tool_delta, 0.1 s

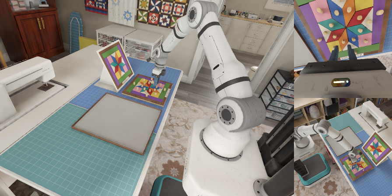R 137 571 959, -1 100 1, 47 -1 88, 28. Base. Camera 662, 7 59 80, 99 -12 0

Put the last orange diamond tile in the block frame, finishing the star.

R486487462500500500500 B500500500
